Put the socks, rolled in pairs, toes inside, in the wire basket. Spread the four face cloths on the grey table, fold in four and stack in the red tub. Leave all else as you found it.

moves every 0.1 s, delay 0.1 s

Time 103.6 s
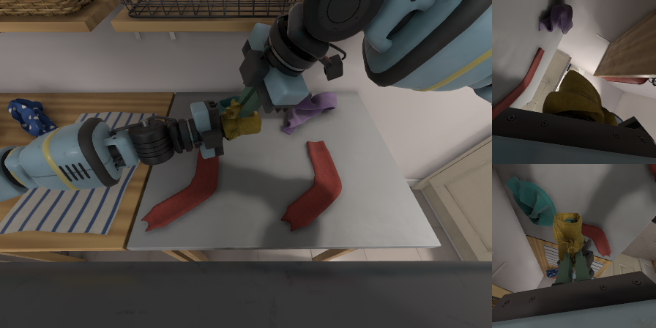C556 R502560323455587521529537412007e598534296 L508575332594507534496405530003e387563281 E500556

R501501499 L500500500468498488500
R502501499 L499500501468498488500
L499501501468498489500
R501501498 L499501501468497489500
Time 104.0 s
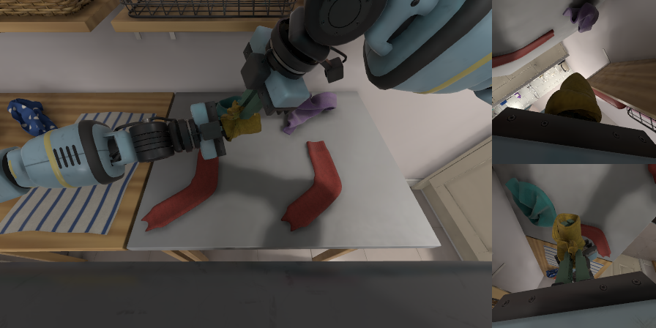C556 R502561323455587522529537412007e599534296 L508575332594507533480432570003e387563281 E500556

L500501500467497488500
R501500498 L500501500470498489500
L499501501481499493500
hold
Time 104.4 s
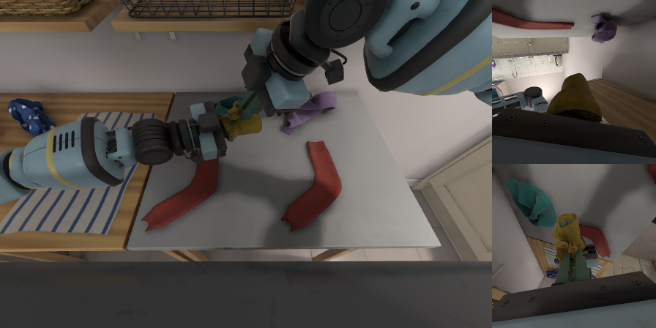C556 R502561323455587522529537412007e599535296 L509574331594507534469473591003e387564281 E500556

hold
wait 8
R501500498
R501501498500499500513
R501502498
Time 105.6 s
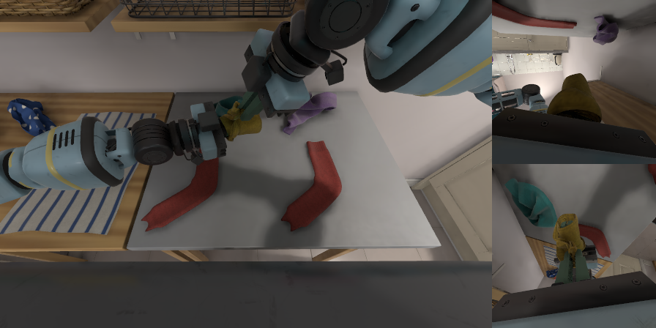C556 R502561323455587522529537412007e599535296 L509574331594507534469475592003e387564281 E500556

R501502498499500500523
R500503500
R500504500
R500504498
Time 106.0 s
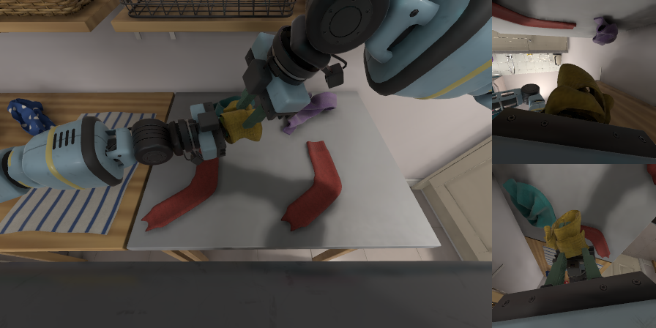C556 R502562322455587521529537412030e600535296 L508575332594507534469476592003e387563281 E500556

R501504496500500500505 L500500500
R502503494
R503503493500500500503
R503504492
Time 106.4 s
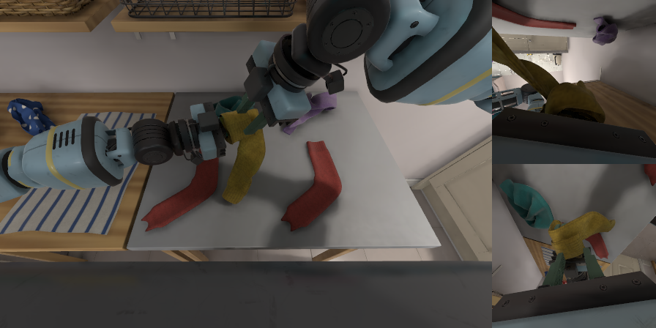C556 R503564320455587521529537412038e600536295 L508575332594507534469475592003e387563281 E500556

R502504492
R502504492
R502505492
R502507492
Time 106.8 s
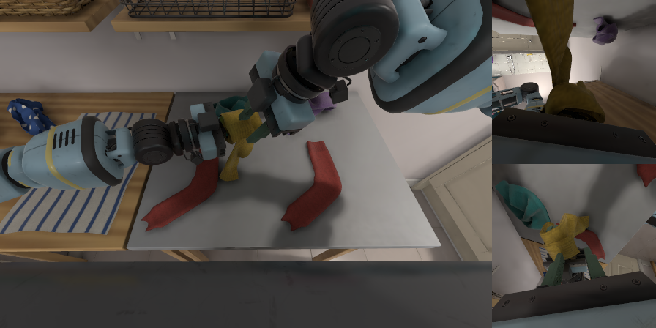C556 R504566317455587521529537412038e602537294 L508575332594507534469475592003e387563281 E500556

R502508492
R502507493
R502507493
R502507493
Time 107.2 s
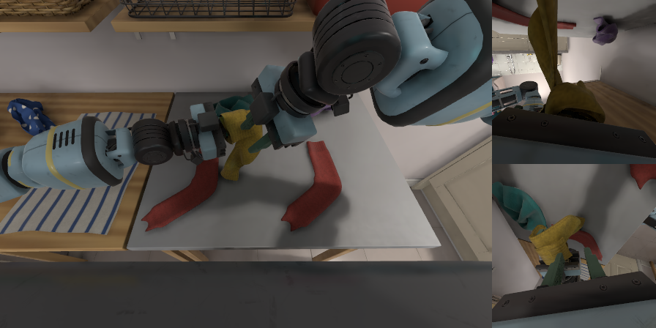C556 R505569313455587521529537412038e604539294 L508575332594507534469475592003e387563281 E500556

R502505493
R503503494
R504502496
R506500497
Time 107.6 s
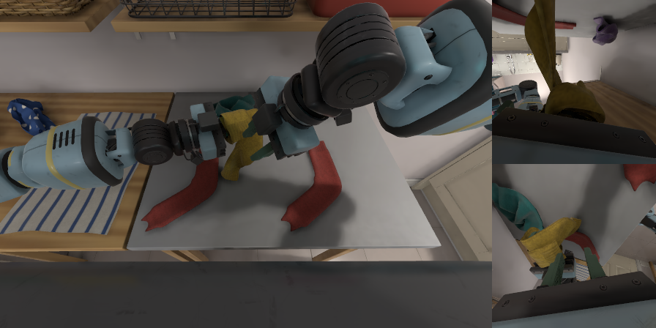C556 R506571311455587521529537412038e605540293 L508575332594507534469475592003e387563281 E500556

R507497497
R509495496
R510495496
R511494497
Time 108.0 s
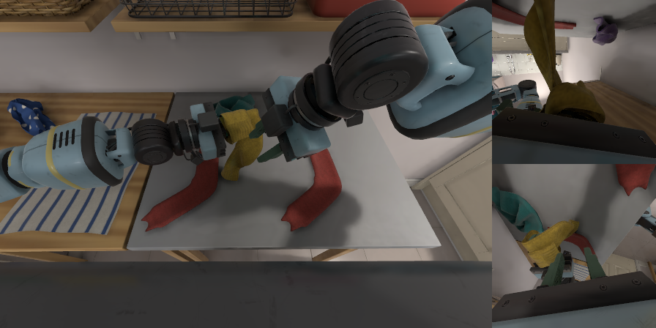C556 R510570309455587521529537412038e608540291 L508575332594507534469475592003e387563281 E500556

R511494498
R511494498
R510494498
R509495499e509495494
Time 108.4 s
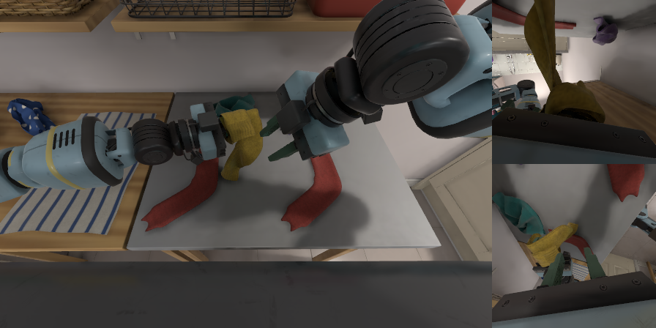C556 R514567308455587521529537412038e613539288 L508575332594507534469475592003e387563281 E500556

R508496499
R506497499
R504498499
R502499500
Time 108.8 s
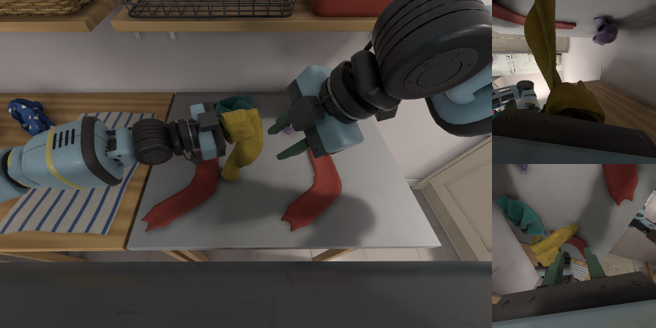C556 R517565307455587521529537412038e616537286 L508575332594507534469475592003e387563281 E500556

hold
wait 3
L500499500
R500500500499501500503 L500498500
R500501500498502501500 L499496500
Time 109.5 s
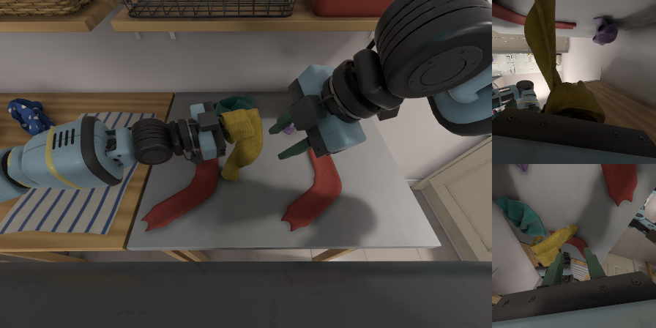C556 R518565307455587521529536411038e616537286 L508574332594507534469475592003e387563281 E500556

R501501500497503501500 L499495500
R501502500496504501500 L499493499
R501502500495505501500 L499492499
R501502499494505502500 L499491499e499501498
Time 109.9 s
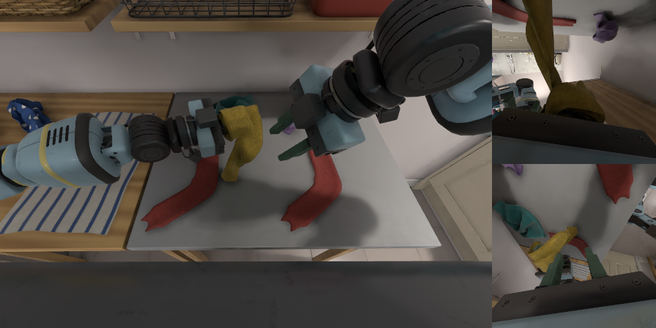C556 R518566307455587519524532408041e616538286 L508572331594507534469475592003e387562281 E500556

R501502500494506502500 L499489499e499503498
R502503500493507502500 L498489499e498502498
R502503499492508502500 L498488499
R501503500492509503500 L498487499
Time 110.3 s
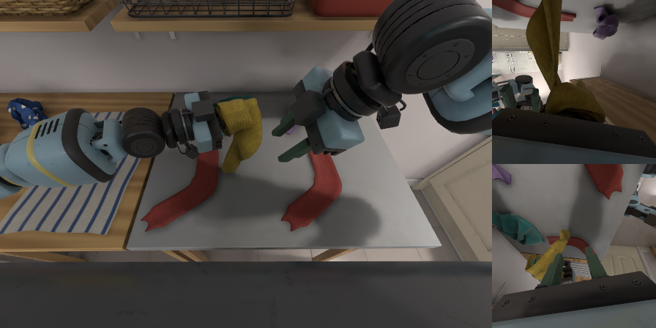C556 R519567307454587514513523404041e617539285 L507567331594507534469475592003e386563280 E500556

R501504500491509503500 L498487499
R502504499490509503500 L498486499e500505497
R502503500490510503500 L498485499e501511496
R501504500490511503500 L498486499e502508498
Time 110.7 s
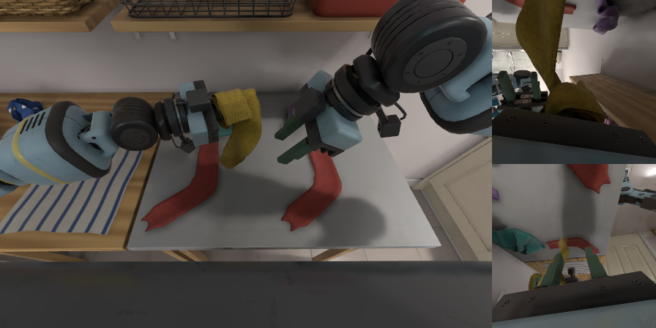C556 R519569307451587509498509400041e618541284 L506561331594507534469475592003e385563279 E500556

R501504500489511503500 L498487499e502506499
R502504500489511504500 L499486499
R502504500489511504500 L499487498
R502504499488512504500 L498487499
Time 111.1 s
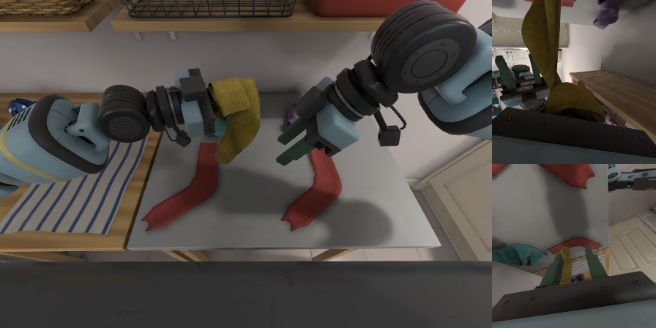C556 R520570307447585503481492402041e620543283 L506555330594507534469475592003e386566279 E500556

R501504500488512504500 L498488500
R501504501487513504500 L498489499
R501505500487512504503e505502495 L499490499
R501505500488512504500e505502495 L499491499
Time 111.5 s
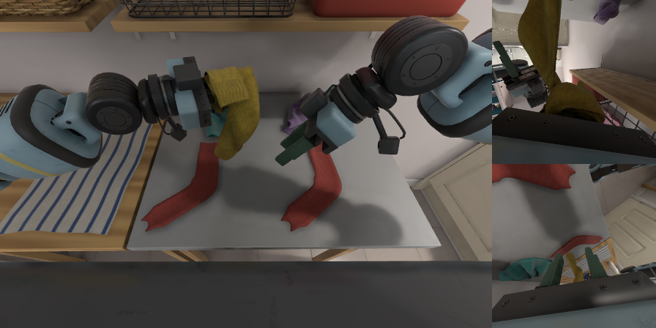C556 R521572307442581498464472411041e621546281 L505550330594507534469475592003e385564279 E500556

R501504500488513503500 L499492499
R501504500487513504500 L499494500
R501504501487512504500 L499495500
R501504501488512504500
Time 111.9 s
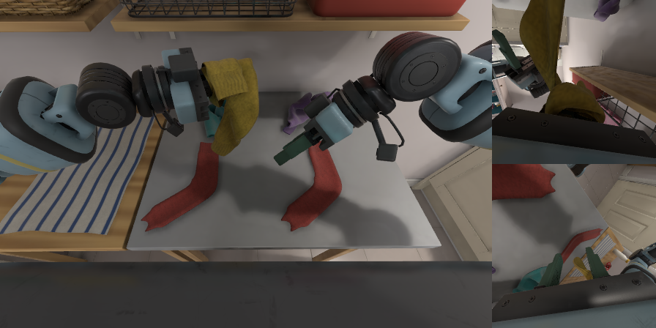C556 R521574307436577494451453427044e624547279 L504546329594507534469475592003e385562279 E500556

R501504501488512504500 L500499500
R501504501488512504500
R500503501488512503500
R500503501488512503500
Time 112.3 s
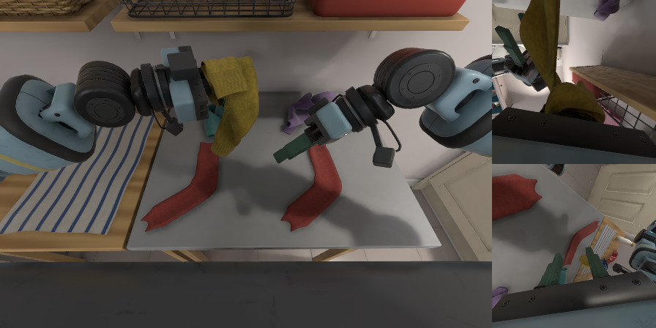C556 R522576308430571492442438447044e626550276 L504546329594507534469475592003e385562280 E500556

R500504501489511504500
R500504501490510504500
R499503501490510503500
R499503501489509502500
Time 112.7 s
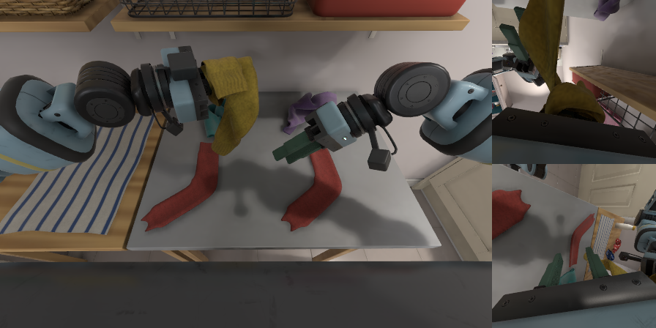C556 R521577308425566493439427469044e628552274 L504546329594507534469475592003e385562280 E500556

R499503501488508502500e500501499
R499504501487506502500
R499504502486506502500
R498504501485506501500
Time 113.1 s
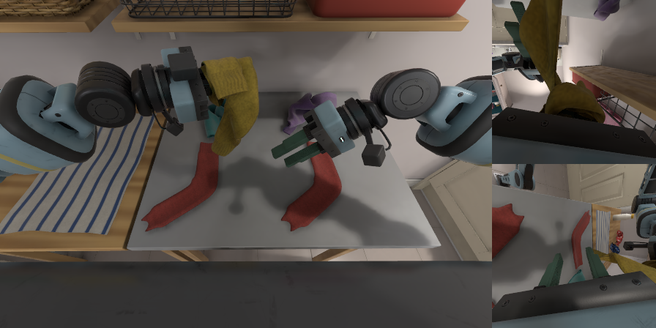C556 R521579309422562489439421491044e628554273 L504546329594507534469475592003e385562280 E500556

R497503502485506501500
R496503502485506502500
R496503502485506502500
R496503503484507502500e495503504
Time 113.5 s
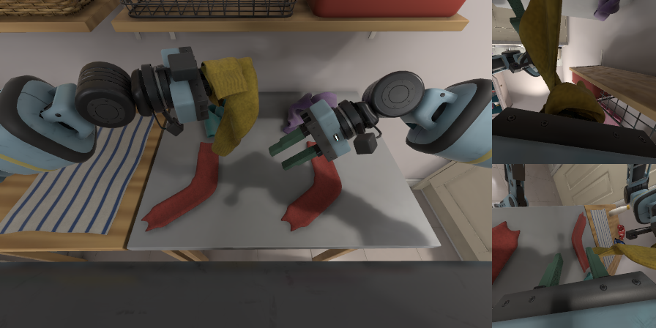C556 R520580310419556483441421515044e626556274 L504546329594507534469476592003e385562279 E500556

R495504504483507502503e495503504
R494504504483506502500
R494504504484506502500
R495504504484507501500
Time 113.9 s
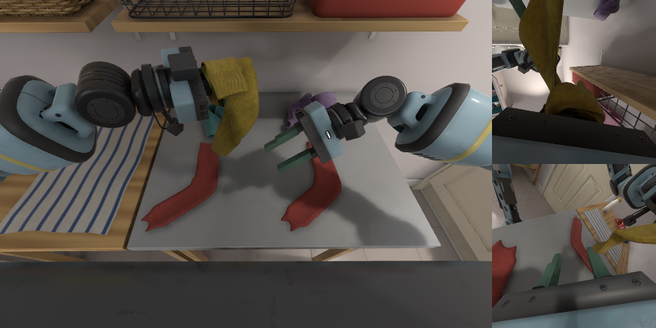C556 R517582312416548477447426541047e624558276 L504546329594507534469475592003e385562280 E500556

R494503504483507501500
R494503505483507502500
R494503505484507502500
R494503505484507502500
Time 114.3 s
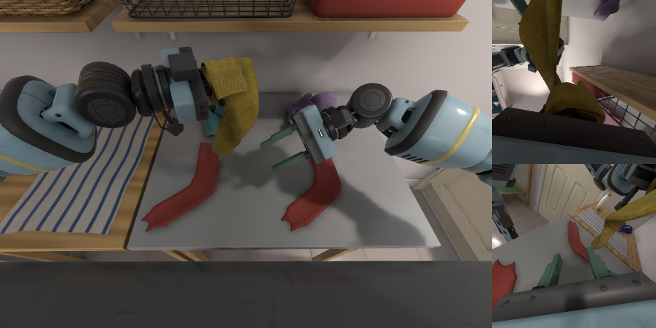C556 R515584314412540475454438564047e622562277 L504546330594507534469475592003e385562280 E500556

R493503505484506502500
R493503505484506502500e495504503
R494503505485506501500
R494503505486506501500
